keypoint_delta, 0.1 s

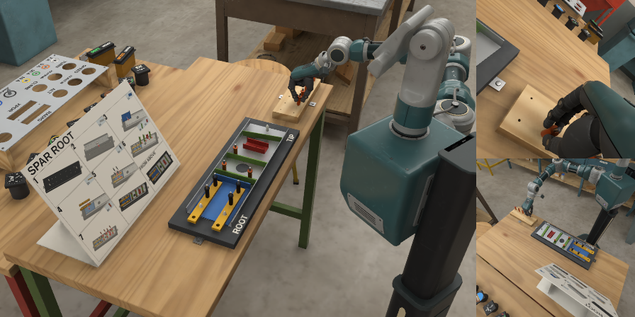R 200 950 1449, -5 100 1, -91 -5 40, 6, tips 15 32 125, 24 52 125, 6 53 126, -10 40 66, -22 39 59. Base. Camera 1013, 0 64 77, 100 0 0

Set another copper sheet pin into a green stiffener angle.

R495468490496499502506500497t500507498i499501499m500501498r500500497l501500497 B500500500
